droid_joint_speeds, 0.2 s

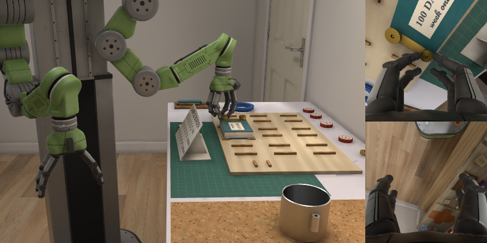R joints -10 -29 60 83 118 151 38, 404 -140 30, 0 0 -100, 0 100 0, 126, tips 18 -74 147, 18 74 147, -18 74 147, -18 -74 147. L joints 75 -38 67 89 105 165 124, 155 484 61, 0 0 -100, 8 -100 0, 21, tips 18 19 147, 18 -18 147, -18 -17 147, -18 17 147. Torso joints 677. Base. Camera 1339 -315 490, -84 45 -31, 47 88 0

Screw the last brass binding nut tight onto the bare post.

[0.00, 0.00, 0.00, 0.00, 0.00, 0.00, 0.00, 0.00, 0.000, 0.000, 0.000, 0.000, 0.000, 0.000, 0.000, 0.000, 0.000, 0.000, 0.000, 0.000, 0.00, 0.00, 0.00, 0.00, 0.00, 0.00, 0.00, 0.96, 0.000, -0.014, -0.008, 0.000, 0.016, -0.011, 0.000, 0.019, -0.012, 0.000, -0.019, -0.012, 0.000, 0.000, 0.000, 0.00]
